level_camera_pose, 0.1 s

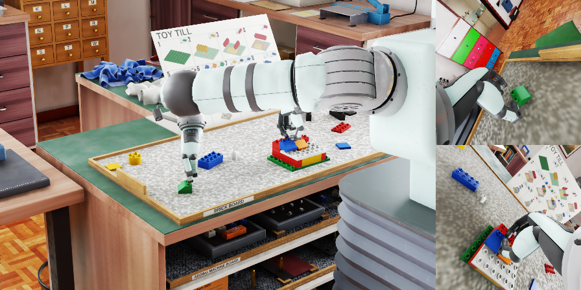R 184 657 1675, 0 100 0, -59 0 81, 0, tips 16 28 91, 16 45 92, 6 37 56. L -59 685 1495, 1 100 0, -12 0 99, 24, tips 14 -14 90, 13 -65 91, 5 -36 62. Camera 723, 0 37 93, 100 -1 0
R546664669500600500441500581000t500500500i500500500m500500500 L485671624501600500488500599024t500500500i500500500m500500500

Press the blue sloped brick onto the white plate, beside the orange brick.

Rt501504498i501496498m500500501 L486671624501600500488500599025t499500500
